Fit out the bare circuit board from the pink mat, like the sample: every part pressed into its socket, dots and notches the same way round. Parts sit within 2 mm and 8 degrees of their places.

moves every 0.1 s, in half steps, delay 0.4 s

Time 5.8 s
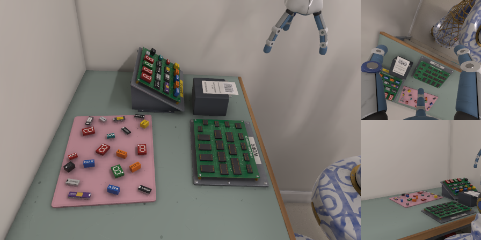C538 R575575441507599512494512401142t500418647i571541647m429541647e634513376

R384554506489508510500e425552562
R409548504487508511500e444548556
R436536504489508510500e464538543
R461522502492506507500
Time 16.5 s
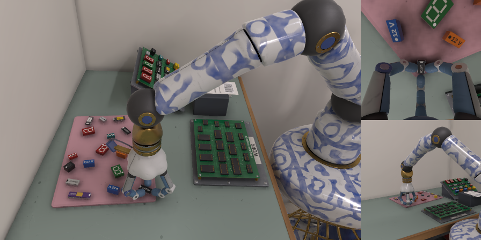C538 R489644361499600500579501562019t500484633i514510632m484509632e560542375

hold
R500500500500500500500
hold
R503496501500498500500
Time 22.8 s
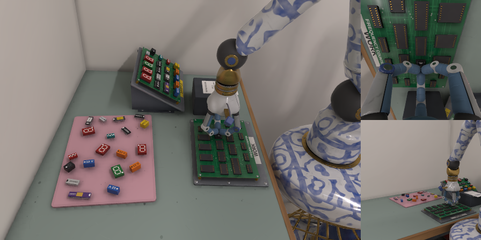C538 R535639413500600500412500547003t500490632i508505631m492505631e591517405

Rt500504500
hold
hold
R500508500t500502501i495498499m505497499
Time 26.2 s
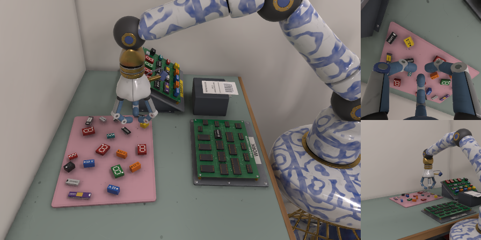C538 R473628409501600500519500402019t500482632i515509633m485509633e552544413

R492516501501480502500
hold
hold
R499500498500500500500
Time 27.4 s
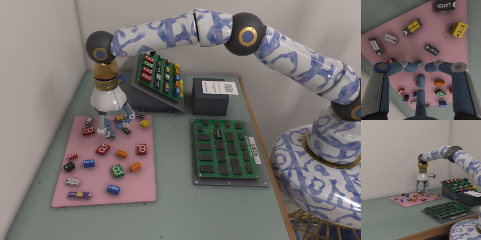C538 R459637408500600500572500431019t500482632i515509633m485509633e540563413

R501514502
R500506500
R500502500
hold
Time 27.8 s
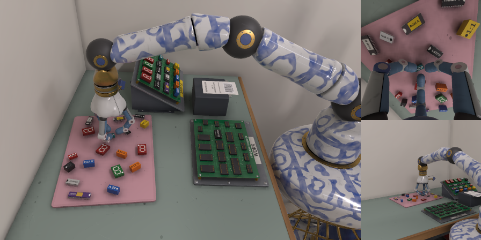C538 R459642407500600499574500433019t500482632i515509633m485509633e539565414

hold
Rt500502502m501499501
hold
Rt500503500m503498498
Rt500504498m503498498
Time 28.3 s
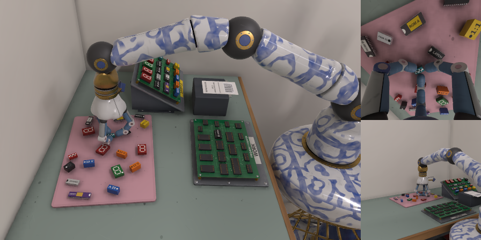C538 R459644407500600499574500433019t500482632i515509633m485509633e539565414

Rt500504498m503498498
Rt500504498m503498498
Rt500504498
hold
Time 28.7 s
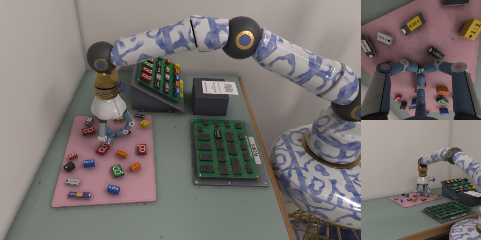C538 R459644407500600499574500433016t500485634i515509633m487507633e539565414

hold
R500494500
R500486500
R500468500
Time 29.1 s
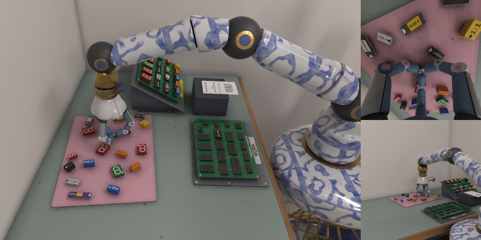C538 R459644407500600499574500433015t500487633i515509633m488509633e539565414

R500456500
R502466499
hold
hold
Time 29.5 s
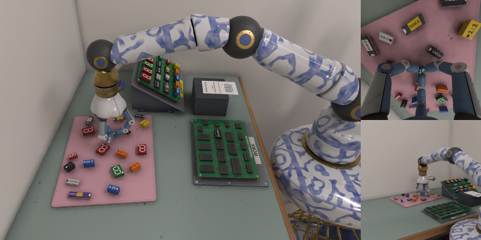C538 R459642407500600499574500433015t500487633i515509633m488509633e539565414

hold
R512480505500516500500
R528462508500532500500
R557454513500548500500
R586460518497562499500
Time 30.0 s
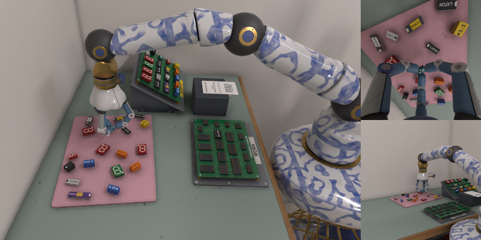C538 R459636407500600499574500433015t500487633i515509633m488509633e540563413

R609468524497572499500
R620476526497578499500
R624486527497582499500
R625492529497580499500
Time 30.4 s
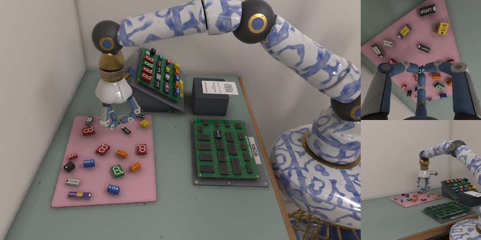C538 R465630409499600499558500419015t500487633i515509633m488509633e546553415

R625498529497580499500
R625502529497582499500
R622510528497582499500
R620516526497580499500
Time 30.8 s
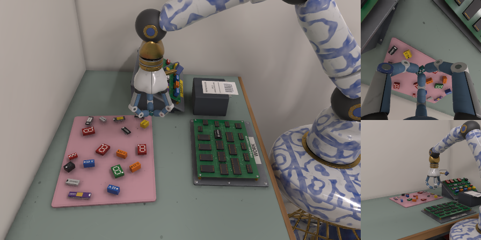C538 R489625414498600498506498400015t500487633i515509633m488509633e566531416

R609524524497572499500
R590530519497562499500
R561534512497546499500
R534532508500532500500
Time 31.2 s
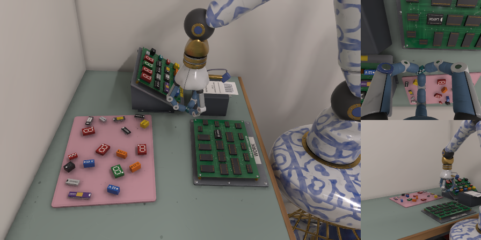C538 R515625420496600498448496414015t500487633i515509633m488509633e587519412

R514520504500518500500
hold
hold
hold
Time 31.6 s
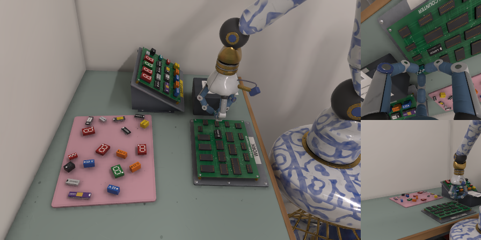C538 R534631424494600498416494446015t500487633i515509633m488509633e598515410

R498508501
R496516501499500498500
R498518501
R499516498
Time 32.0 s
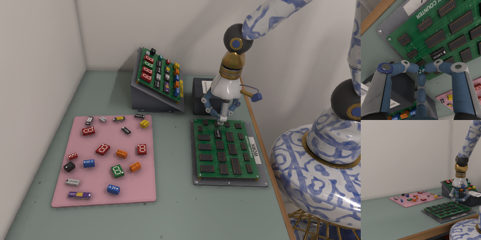C538 R536634425494600498412494453015t500487633i515509633m488509633e598515410

R499512498
R500508500
R501506502
R500506500
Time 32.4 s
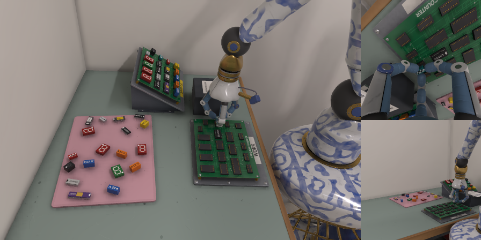C538 R536637425495600498412495453015t500487633i515509633m488509633e595516411

hold
hold
hold
Rt500502499m501498499
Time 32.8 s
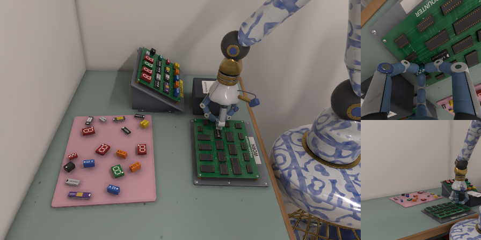C538 R536639425495600498412495453015t500487633i515509633m488509633e594516411

Rt500500499m501500500
R498500501t500499500i501501500m499501500
Rt500498500i502501500m498501500
R498496501t500497500i503502500m497501500
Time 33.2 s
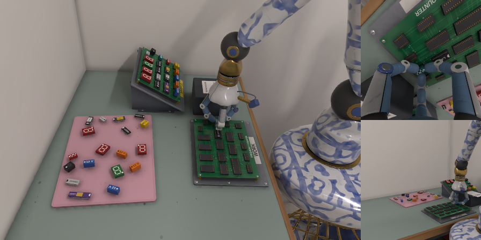C538 R536639425495600498412495453015t500487633i515509633m488509633e593517412

R498492501t500497500i502501500
R500486500t500497500i500499500
R500486500i499499500m499500500
R500490500m499499500
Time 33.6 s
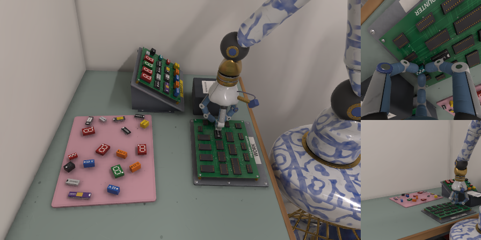C538 R535639425495600498412495453017t500485633i516510633m487510633e593517412

hold
hold
hold
R499500503503500495500t500505500i495498500m504497500
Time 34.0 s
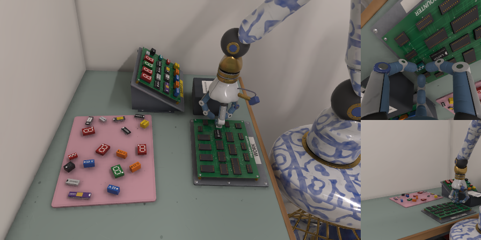C538 R535637425495600498412494453021t500482633i517509633m485510633e595516411

R497500505505500490500
R497500503503500491500t500505500i495497500m504497500
Rt500505500i496497500m505497500
Rt500501499i498499499m502499499
R500502500t500503498i495497497m505497497
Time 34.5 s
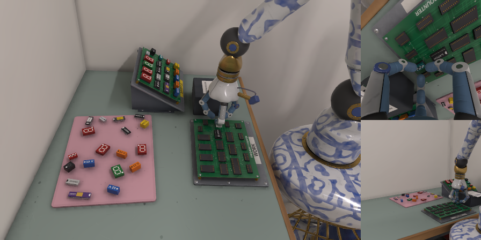C538 R535636425496600499412496453019t500483633i515509633m485509633e594516411

Rt500501499i499499499m502499499
Rt500503499i496498498m504498498
R500504500t500505497i494497496m506497496
R500510500t500500501i500500501m500500501
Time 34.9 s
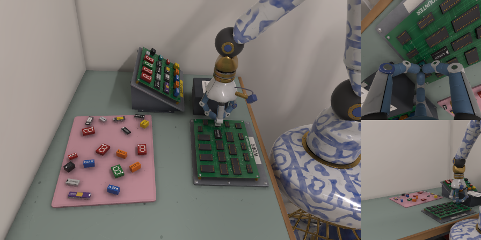C538 R535636425500600500412500453007t500489633i510506633m490505633e592517411

R500518500i501501502m499501502
R500520500
R500524500
R500532500t500499502m499501502
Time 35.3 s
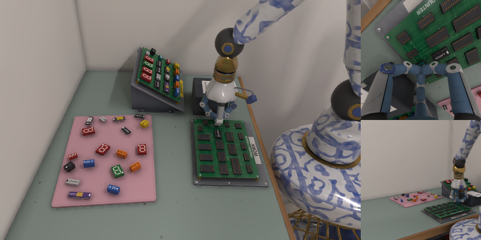C538 R535637425500600500412500453000t500492631i507504631m493503631e592517411

Rt500500501i499500501m501500500
Rt500502500i496498499m504498498
R500528500t500505499i493496497m508496496
hold
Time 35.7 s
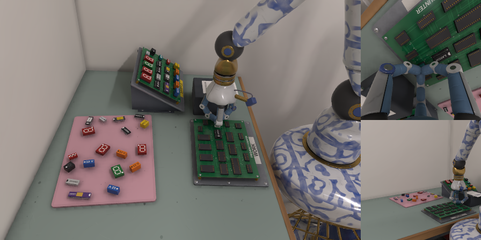C538 R535639425500600500412500453001t500491630i507504630m493504631e590517412

R502522499t500504501i495497499m507496498
R502508499t500501502i498499501m504498500
R502490499t500496503i503502503m498501502
R500478500t500492504i507504504m494504503
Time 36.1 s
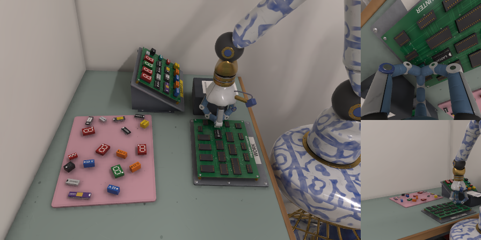C538 R535640425500600500412500453000t500492628i506504628m493504628e590518412

R500470500i507504503m494504502
R500468500
R500466500m498501501
R500478500
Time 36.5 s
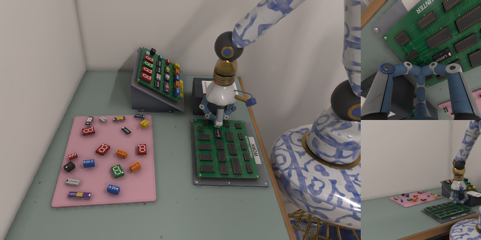C538 R535639425501600500412501453000t500491630i507504630m493504630e591517412

hold
hold
hold
R493490498500518500500t500498500i502501500m498501500
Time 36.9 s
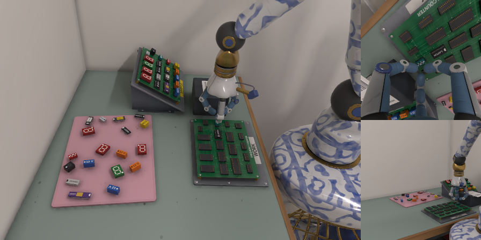C538 R535632425500600500412500453015t500485633i513508632m487508632e596516410

R482480497500538500500t500496500i504502500m496502500
R465478495500560500500
R449480491500576500500i502501500
R436484489501586502500
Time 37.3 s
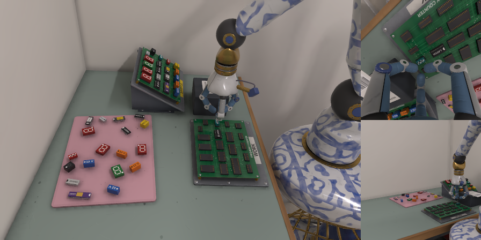C538 R535631425500600500412500453015t500484633i513508633m487508633e596516410

R431488487501592502500
R430494485500596500500
R428496485500598500500
R429498487501598502500
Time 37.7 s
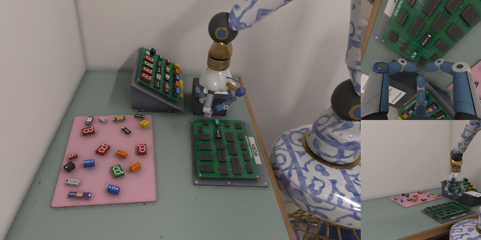C538 R528627424501600500400501493023t500481633i517510633m483509633e593516410

R429500487501598502500
R429502487501596502500
R428504485501596502500
R428506485501598502500
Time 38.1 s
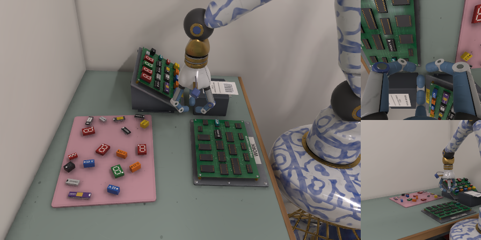C538 R513625421501600500419501559023t500481633i517510633m483510633e582521408

R431508487501598502500
R431512487501596502500
R429514487501598502500
R431520489501598502500
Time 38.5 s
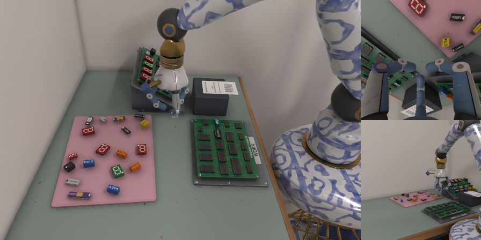C538 R497625418501600500478500597023t500481633i517510633m483510633e570527405

R436526489501596502500
R446530490501586502500
R458534493501574502500
R473532496501558502500
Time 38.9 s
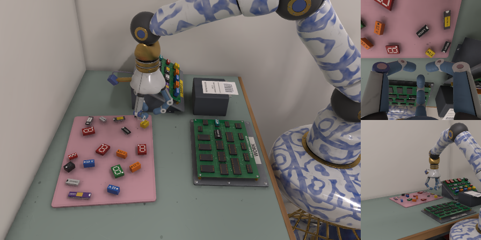C538 R482628415501600500548500588023t500481633i517510633m483510633e557537400

R487526500501540502500
R496512501501520502500
hold
R500500500
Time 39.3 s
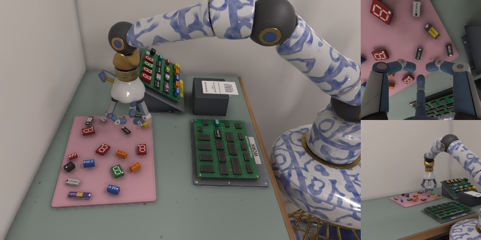C538 R470634413500600500591500542023t500481633i517510633m483510633e548550396

R500500500500500500500
hold
R500500500
R500508500
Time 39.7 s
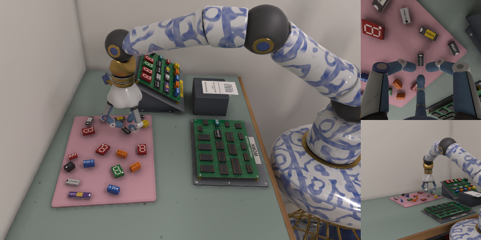C538 R469638413500600500597500525023t500481633i517510633m483510633e546552395

R500516500
R500522500498498501500
R500524500
R501522502
R500516500
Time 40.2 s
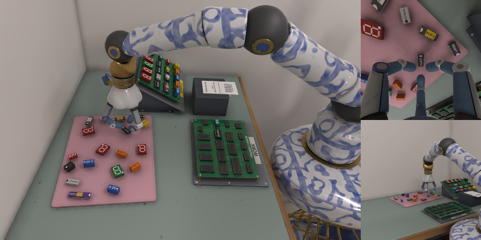C538 R469639413500600500597500524023t500481633i517510633m483510633e546553395

hold
hold
hold
Rt500502502i499499501
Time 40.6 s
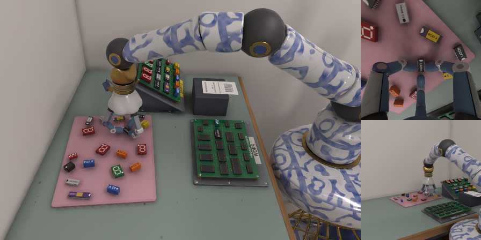C538 R469644413500600499597501525023t500481633i517510633m483510633e545554396

Ri497498498
Rt500503500
Rt500504498i497498498
Rt500504498i497498498
Rt500504498
hold
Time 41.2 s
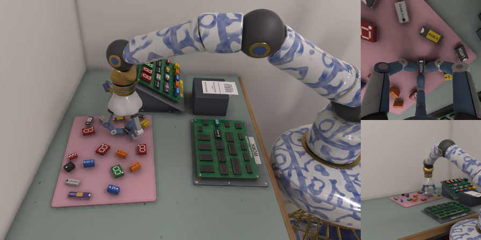C538 R469644413500600499597501525021t500482634i516509633m483510633e544555395

hold
Rt500503499
hold
hold
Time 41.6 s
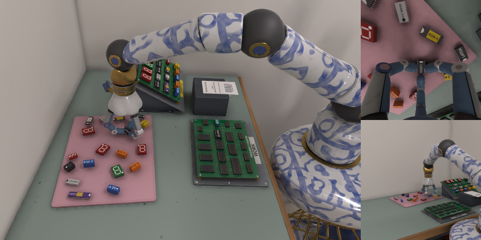C538 R469644413499600499597501525019t500484634i514509632m483510633e544555395

R500496500
R500488500
R501468502
R501454502
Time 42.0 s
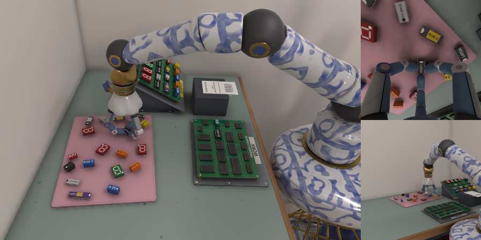C538 R469644413499600499597501525019t500484634i514510632m483510633e544555395

R502466499
hold
hold
hold
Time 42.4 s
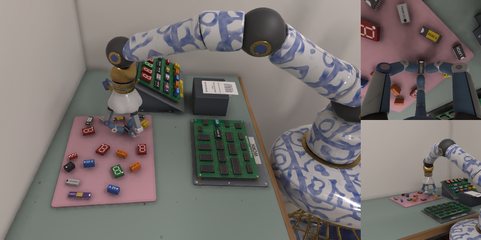C538 R469641413499600499597501525019t500484634i514510632m483510633e545554396

R508482498500484500500
R518466492500466500500
R540458481500446500500
R560460470500432500500
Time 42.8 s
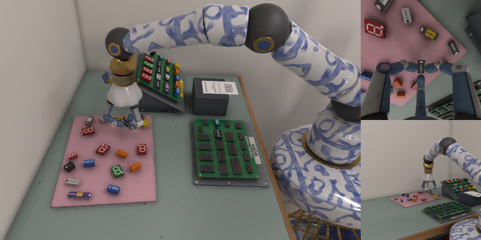C538 R469637413499600499597501525019t500484634i514510632m483510633e546552396

R578466462499422498500
R590474458499414498500
R593482455499412498500
R593488455499412498500
